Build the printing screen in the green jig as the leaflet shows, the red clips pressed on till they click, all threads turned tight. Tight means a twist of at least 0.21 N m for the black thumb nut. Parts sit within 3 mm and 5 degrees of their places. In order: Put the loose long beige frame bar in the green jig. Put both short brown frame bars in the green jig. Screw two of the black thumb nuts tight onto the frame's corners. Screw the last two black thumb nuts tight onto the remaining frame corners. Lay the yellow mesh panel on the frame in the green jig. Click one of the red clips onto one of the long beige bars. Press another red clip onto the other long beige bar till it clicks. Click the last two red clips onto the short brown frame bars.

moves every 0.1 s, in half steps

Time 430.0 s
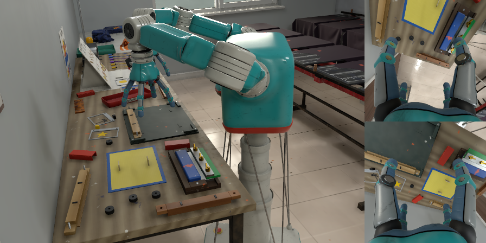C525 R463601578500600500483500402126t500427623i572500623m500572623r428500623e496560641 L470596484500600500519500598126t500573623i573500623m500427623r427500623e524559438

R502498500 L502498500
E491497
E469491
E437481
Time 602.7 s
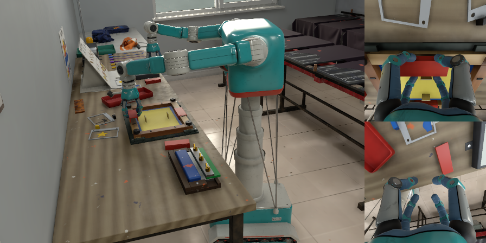C525 R451638760500600500576500565043t500472623i528500623m500528623r472500623e514604789 L434658618500600500415500552051t500532622i533500622m500467623r467500622e491591574

L496498507t500468483i457501473m498544473r544501473
L496500507i457501473m498544473r544501473
L499504504i457501473m498544473r544501473
L502508501i457501473m498544473r544501473
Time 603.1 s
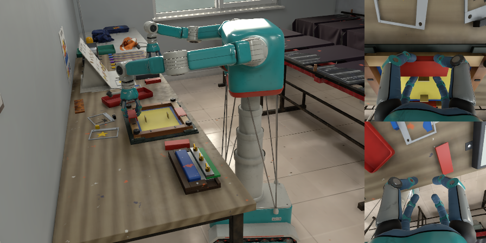C525 R451638760500600500576500565043t500472623i528500623m500528623r472500623e514605789 L433658619500600500415500552050t500531622i532500622m500468622r467500622e490591575

L502510501i457501473m498544473r544501473
L502508501i457501473m498544473r544501473
L502508501i457501473m498544473r544501473
L501508498i457501473m498544473r544501473
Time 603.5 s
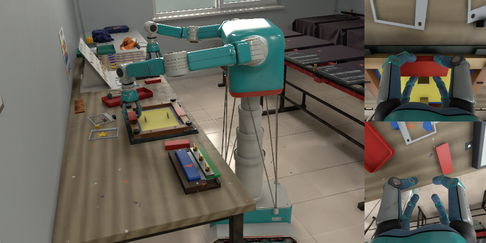C525 R450638760500600500576500565043t500472623i528500623m500528623r472500623e514604789 L433661619500600500415500552050t500531622i532500622m500468622r467500622e490593576

L503510499i457501473m498544473r544501473
L503508499i457501473m498544473r544501473
L502508501i457501473m498544473r544501473
L502508501i457501473m498544473r544501473
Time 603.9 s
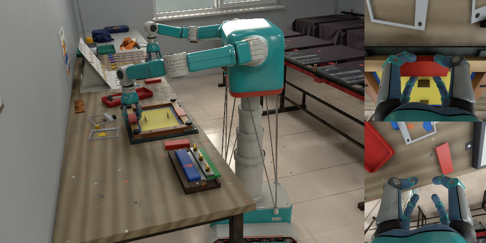C525 R450638760500600500576500565043t500472623i528500623m500528623r472500623e514605789 L433664619500600500414500552050t500531622i532500622m500468622r467500622e490594576

L502508501i457501473m498544473r544501473
L502508501i457501473m498544473r544501473
L502510501i457501472m498544472r544501473
L502516501i457501472m498544472r544501473
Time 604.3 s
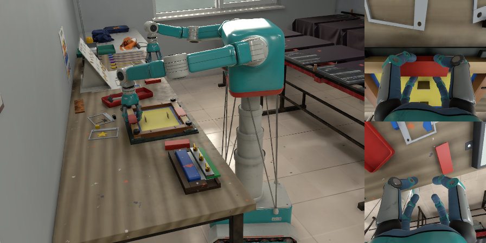C525 R451638760500600500576500565043t500472623i528500623m500528623r472500623e514604789 L433665619500600501415500552050t500531622i532500622m500468622r467500622e490595576

L503520499i457501472m498544472r544501473
L503524499i457501472m498544472r544501473
L503528499i457500473
L503534499
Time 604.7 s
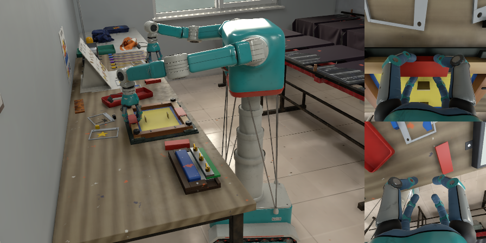C525 R451638760500600500576500565043t500472623i528500623m500528623r472500623e514604789 L433665619500600501414499552050t500531622i532500622m500468622r467500622e490595577

L503538499498500499500
L502540501
L496502499500500500500
L500500500
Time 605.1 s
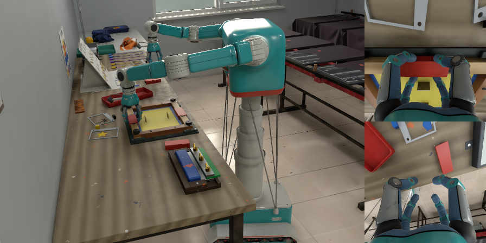C525 R451638760500600500576500565043t500472623i528500623m500528623r472500623e514605789 L433665619500600501414500552050t500531622i532500622m500468622r467500622e490596577

L500502500
hold
hold
hold
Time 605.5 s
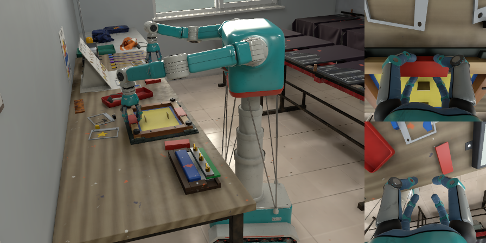C525 R451638760500600500576500565043t500472623i528500623m500528623r472500623e514605789 L433665619500600501414499552050t500531622i532500622m500468622r467500622e490595576

Rt500499500i501500500m500501500r499500500 L502502501497500501500t500470484i459500475m500542474r542500475
R499500504500498500500t500490500i510500500m500509500r491500500 L502504501496500501500t500484495i477500492m500523492r523500492
R497504510500494500500t500482500i518500500m500518500r482500500 Lt500501500i500500501m500500501r500500501
R496506513500492500500t500483500i517500500m500517500r483500500 L502502501t500501500i501500500m500499500r499500500
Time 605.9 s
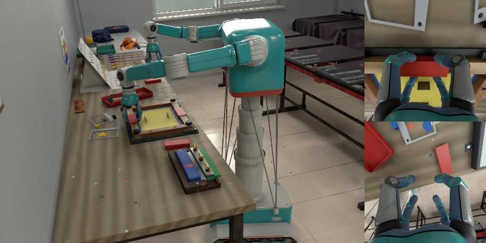C525 R450639761500600500574500567059t500463623i536500624m500536624r464500623e514605789 L433665619500600500414500551052t500532622i533500623m500467623r466500622e490595577

R494508517500490500500r488500500 L502496501t500502500i502500500m500498500r498500500
R491510520500488500500 L502478501498500499500t500503500i502500500m500497500r497500500
R493510523500488500500 L504454501t500509500i508500500m500491500r491500500
R494510523499488502500 L510420495499502502500t500514500i514500499m500485499r486500500
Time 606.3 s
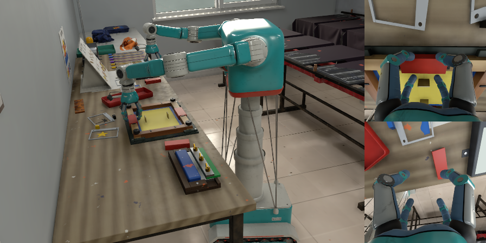C525 R448641765501600500569500573081t500452623i547500623m500547623r453500623e515605789 L433661619500600499414501552061t500537622i537500623m500463623r462500623e490593576

R494510523499486502500 L521404480500504500500t500511501i511500500m500489500r490500501
R491510520500486500500m500501500 L544416449500506500500m500494500
R489510520500486500500i501500500 L568444421500506500500t500501500r499500500
R492510518502486501500 L584470403500506500500
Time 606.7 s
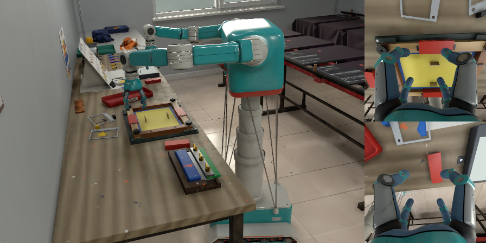C525 R446644770501600500561500579081t500452623i547500623m500547623r453500623e515605790 L441644609499600499416500555082t500548623i548500623m500452623r452500623e496582561

R493512521502488501500 L590488399501506498500
R493514521500488500500 L589496401501506498500
R494516519500486500500 L587496400499506497500
R494516517499486502500 L590496399499506497500
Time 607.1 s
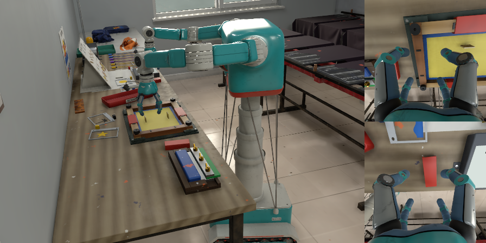C525 R444648775501600500553500585082t500452623i548500623m500547623r453500623e515606789 L460643587500600499419500559082t500548623i548500623m500452623r453500623e514578539

R494518517499488502500 L589496401500506500500
R495520515500490500500 L587502400500506500500
R496520511 L584512403501506498500
R498518508500498500500 L567532423501504498500
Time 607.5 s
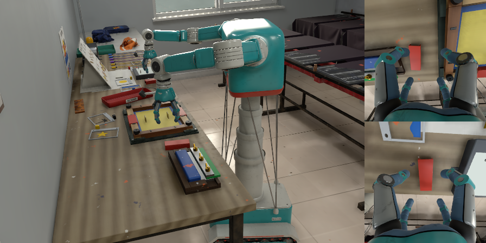C525 R443653778500600500547500588082t500452623i548500623m500547623r453500623e514607788 L478644566499600499422500562082t500548623i548500623m500452623r453500623e537574525

R500518506 L550550445498504499500
R499514502 L526552471
R500508500 L510542489
L503522499
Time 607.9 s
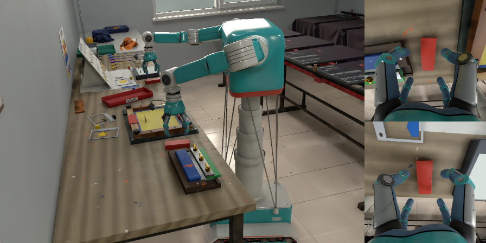C525 R443656778500600500546500589082t500452623i548500623m500547623r453500623e514608788 L485655558500600498423501564082t500548623i548500623m500452623r453500623e543575523

R502498501
hold
hold
hold
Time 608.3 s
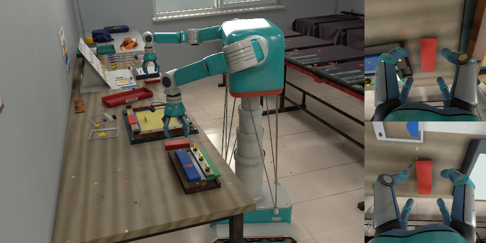C525 R443656779500600500546500589082t500452623i548500623m500547623r453500623e514608788 L485656558500600498423501563082t500548623i548500623m500452623r453500623e543576523

R502498501
L500496500
hold
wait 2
R503514497500498500500t500505500i495500500m500495500r505500500 L502518507503502499500t500494500i495500500m500505500r505500500
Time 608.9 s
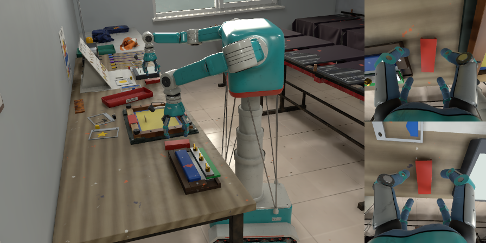C525 R443656779500600500546500589082t500452623i547500623m500547623r453500623e514608788 L485656558500600499423501564082t500547623i548500623m500452623r453500623e543576523

R506532496500496500500 L501540511504502499500e479508506
R503544497t500505500 L501550509i495500500m500505500r505500500e480514504
R502544501t500505500i495500500m500495500r505500500 L501544504t500495500i495500500m500505500r505500500
R503534499t500505500i495500500m500495500r505500500 L504534499t500495500i495500500m500505500r505500500
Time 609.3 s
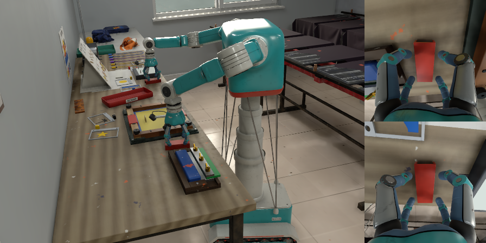C525 R443666778501600500545500589069t500459623i542500623m500542623r458500623e515612787 L485667560500600500423500564068t500540623i542500623m500458623r459500623e539579524

R503518499t500505500i495500500m500495500r505500500 L503518499i495500500m500505500r505500500
R500506500t500505500i495500500m500495500r505500500 Lt500496500i495500500m500505500r505500500
R500500500t500505500i495500500m500495500r505500500 L500500500t500496500i495500500m500505500r505500500
Rt500505500i494500500m500494500r505500500 Lt500496500i495500500m500505500r505500500
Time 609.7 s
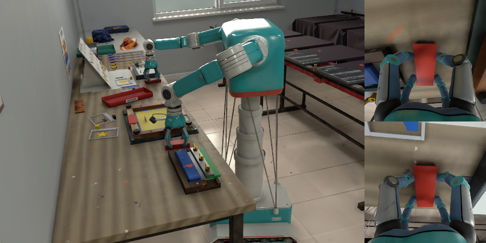C525 R443668778500600500545500589058t500465623i537500624m500536624r464500623e515614787 L485668560500600500423500564058t500535623i537500623m500463623r464500623e538580524

Rt500505500i494500500m500494500r506500500 Lt500496500i495500500m500505500r505500500
Rt500501500i498500499m500498499r502500499 Lt500498499m500504499r504500499
Rt500507498i489500497m500489497r511500497 Lt500492498i487500497m500513497r513500497
R502498501t500513495i480500493m500480493r519500493 Lt500486496i479500493m500521493r521500493
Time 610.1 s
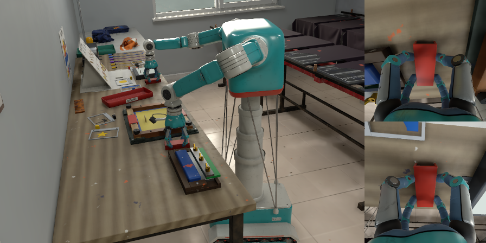C525 R443668778500600500545500589054t500466623i535500623m500534623r466500623e515614787 L485668560500600500423500564054t500534623i534500623m500466623r466500623e538580524

Rt500517494i475500491m500476491r524500491 Lt500484495i476500492m500523492r523500492
R502492501r523500492 L503496499i478500492
R502474501501500503500i477500492 L503490499
R501450498501496503500 L502480501
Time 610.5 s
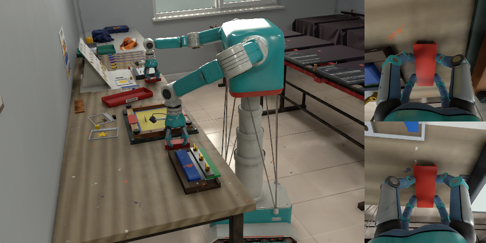C525 R443665778499600500545500590052t500467622i533500623m500533622r467500622e515613787 L485667560500600500423500564052t500533622i533500623m500467623r467500623e539580524

R502420494500472500500 L502468501
R504402482500446500500 L500460500
R505406447500426500500e487454500 L499456502500498500500
R508426410501416498500 L501454504500496500500
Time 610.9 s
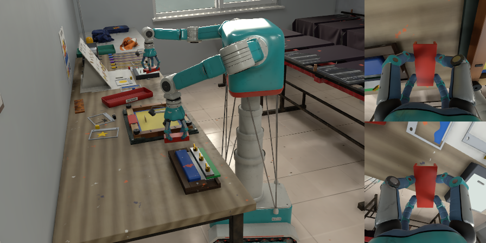C525 R444646770499600500503500600052t500467622i533500623m500533622r467500622e514605789 L485659560500600500423500563052t500533622i533500623m500467623r467500623e541577524

R510456385501414498500 L497452510500496500500
R511484375500414500500 L493456515500496500500
R510496373500414500500 L488462523500494500500
R511496369498414499500 L484468530500494500500
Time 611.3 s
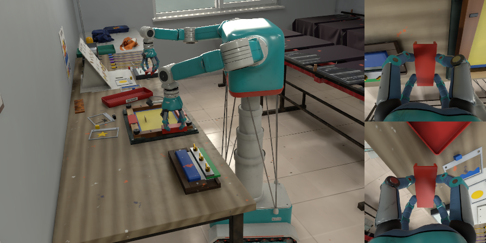C525 R446643743499600501442499581052t500467622i533500623m500533622r467500622e508604781 L483651564500600500420500560052t500533622i533500623m500467623r467500623e541575524

R510496371499414497500 L480476536501496498500
R511498369500412500500 L479482539500496500500
R510498371500414500500 L481490540500494500500
R510498371500414500500e463488421 L481494540500494500500
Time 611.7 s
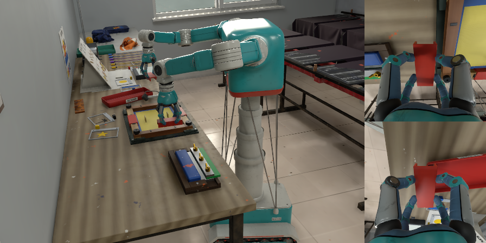C525 R448643715500600501404500529052t500467622i533500623m500533622r467500622e500605767 L478648572501600500418501557052t500533622i533500623m500467623r467500623e533576527

R510498373500414500500 L480498542500496500500
R510496371498414499500 L480500542500496500500
R510496371498414499500 L481504540500494500500
R510498371500414500500 L481508540499494502500e461506523
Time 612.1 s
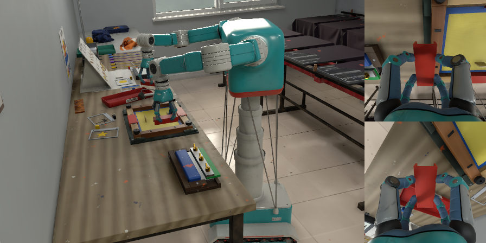C525 R449643690500600500404500473052t500467622i533500623m500533622r467500622e493602747 L474649580501600500416501555052t500533622i533500623m500467623r467500623e525578531

R512506373500412500500 L482516536501496503500
R512518380499414502500 L484524530502496501500
R510540404499424502500 L491528520
R506558437500440500500 L496526513
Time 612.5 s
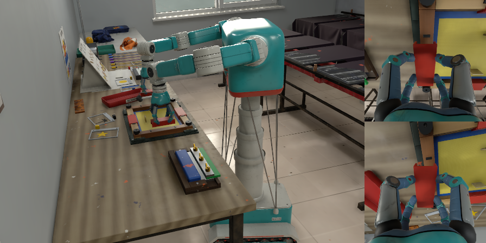C525 R451650664500600501442500419052t500467622i533500623m500533622r467500622e493601725 L470655587501600500415500552052t500533622i533500623m500467623r467500623e518581535

R504554470500466500500 L500520506
R503540490 L502514501
R503520499 L502506501
hold
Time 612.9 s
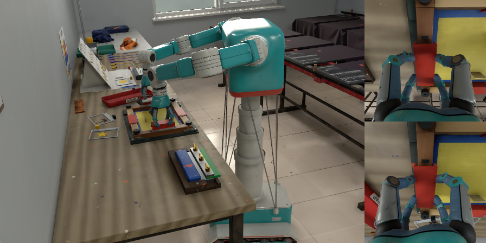C525 R452658661500600501449500414052t500467622i533500623m500533622r467500622e495605720 L470658588501600500415500552052t500533622i533500623m500467623r467500623e517583535

hold
hold
R500498500t500524490i466499484m500466485r533499485 L501498498t500476490i467501484m500533485r533501484
R498500499500498500500t500532483i457499473m500457474r543499474 L499500497t500469484i457501474m500543475r543501474
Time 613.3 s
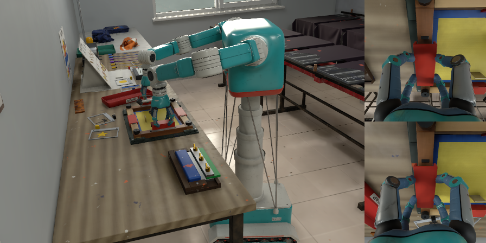C525 R451658661500600500449500414051t500468622i533500623m500532622r468500622e495605720 L470658587501600500415500552051t500532622i533500622m500467622r468500622e517583536

R500502500t500532482i456499472m500456473r543499473 L498502499t500468483i457501473m500543473r543501472
R502504501i456499472r543499473 L500506500i457501473r543501473
R502508501t500531483i456499472r543499473 L500508500i457501473m500543473r543501473
R503508499i456499472r543499473 L503508499i457501473r543501473
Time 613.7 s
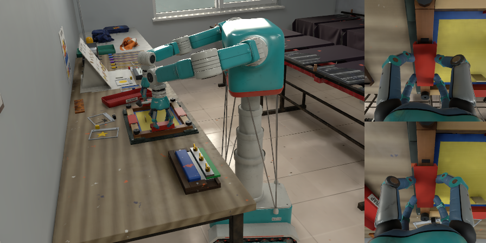C525 R451660661500600500450500413050t500469622i533500622m500532622r468500622e495606719 L469660587500600500415500552050t500531622i533500622m500468622r468500622e516584536

R503508499 L503508499
R502508501 L502508501
R501508503 L501510503
R502508501 L502510501
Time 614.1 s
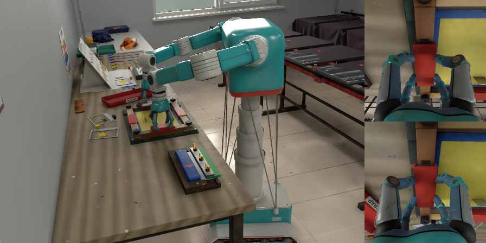C525 R451662661500600500450500413050t500469622i533500622m500532622r468500622e495607719 L470662587501600500415500552050t500531622i533500622m500468622r468500622e516585536

R502510501 L502508501
R502510501 L502506501
R502508501 L502508501
R503508499 L502508501
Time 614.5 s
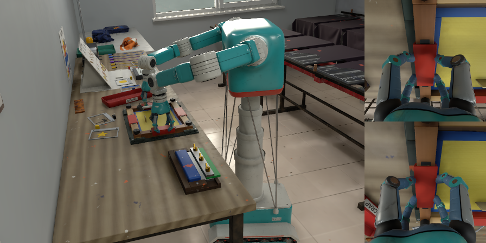C525 R451665661500600500450500413050t500469622i533500622m500532622r468500622e496608719 L470665588501600501415500552050t500531622i533500622m500467622r468500622e516586536

R503508499 L500508500
R502512501 L501512498
R502516501 L501516498500500500500
R502522501 L501520498
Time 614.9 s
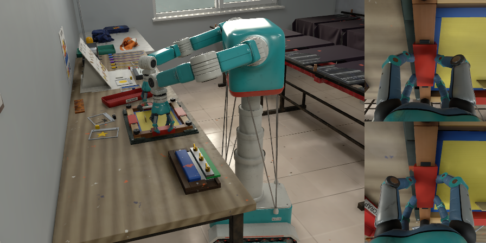C525 R451665661499600500450499413050t500469622i533500622m500532622r468500622e496609719 L470665588500600500415500552050t500531622i533500622m500467622r468500622e515587536

R500526500 L501524498
R502528501 L501528498
R502534501 L501532498
R502538501 L501536498
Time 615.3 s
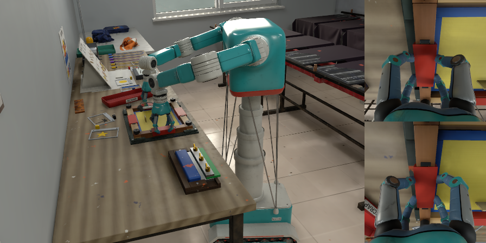C525 R451665661498600499450499413050t500469622i533500622m500532622r468500622e496609718 L470665588499600500415499552050t500531622i533500622m500467622r468500622e515587536

hold
R494502498501500498500 L496502499501500498500
hold
hold
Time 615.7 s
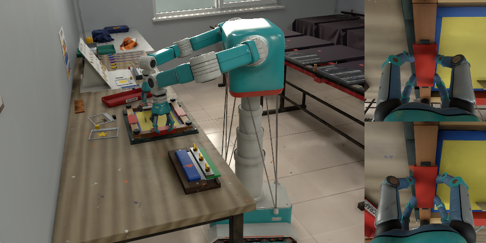C525 R451665661499600499450499413050t500469622i533500622m500532622r468500622e496609719 L470665588500600500415500552050t500531622i533500622m500467622r468500622e515587536

hold
hold
hold
Rt500518493i472500489m500472489r527500489 L501504498t500482493i473500489m500527489r527500489
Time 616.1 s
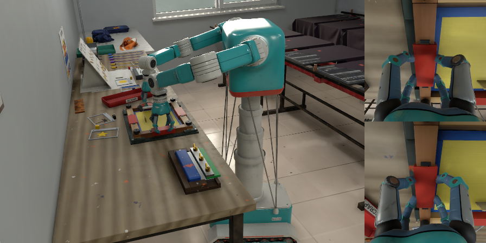C525 R451665661499600500450499413050t500469622i533500622m500532622r468500622e496609719 L470665588500600500415500552050t500531622i533500622m500467622r468500622e515587536

R496504499500500500500t500502500i497500500m500497500r503500500 Lt500498500i497500500m500503500r503500500
R496502499t500499500i501500500m500501500r499500500 L501502498t500501500i501500500m500499500r499500500
R496498499t500498500i502500500m500502500r498500500 L501498498t500502500i502500500m500498500r498500500
R496482499t500498500i502500500m500503500r497500500 L501484498t500503500i503500500m500497500r497500500
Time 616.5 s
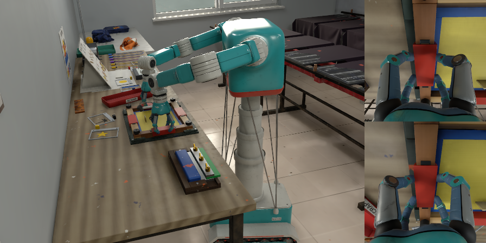C525 R451665661500600500450500413056t500465622i536500623m500535623r465500622e496609718 L470665587500600500415500552056t500535622i536500623m500465623r465500623e516587536

R498462499t500494500i506500500m500507500r493500500 L501462498t500507500i506500500m500493500r493500500
R500432500t500483501i517500500m500518500r482500500 L500434500t500517500i517500500m500483500r482500500
R504414501500498500500t500479501i520500500m500521500r479500500 L502416501t500521500i520500500m500480500r479500500
R502410501t500485500m500515500r484500500 L502412501t500515500i515500500m500485500r484500500
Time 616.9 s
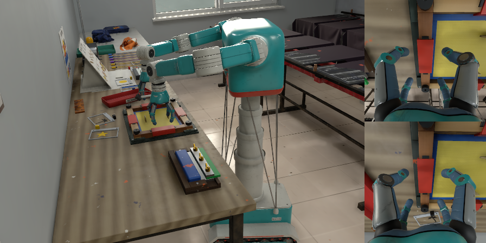C525 R450650661499600500451499413092t500447623i552500623m500552623r448500623e494603719 L470650587500600500415500552091t500553623i552500623m500448623r448500623e518581535

R502420501500498500500t500493500i508500500r492500500 L502420501t500507501r492500500
R506440502 L502440501r498500500
R509462505 L502458501
R507482504 L500478500
